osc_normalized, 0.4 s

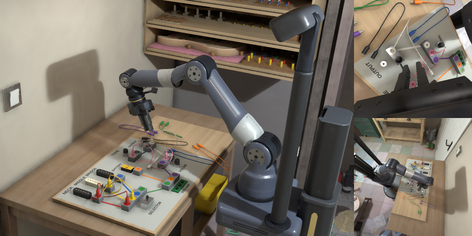R 566 -73 139, -38 -5 -92, -89 29 35, 17. Base. Camera -272 1505 1035, 37 -82 -43, -90 -43 5

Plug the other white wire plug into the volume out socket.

[-0.120, 0.123, -0.004, 0.588, -0.168, 0.156, 0.69, 0.000, 0.000, 0.000]
